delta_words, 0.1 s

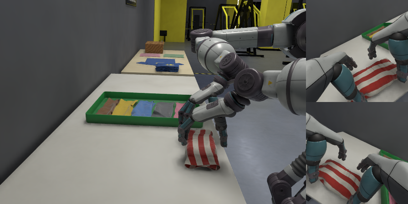R 191 392 906, 0 98 -19, -100 0 -2, 108, tips 21 -6 153, 30 122 154, 6 122 155. L 179 391 787, 3 98 19, 98 1 -19, 108, tips 21 7 154, 30 -122 155, 6 -122 154. Base. Camera 465, 1 32 95, 100 -2 0

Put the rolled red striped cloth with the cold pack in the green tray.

R down 9 near 3 close 1t500500500i500500500m500500500 L left 1 down 9 near 4t500499500i500500500m500500500 B500500500
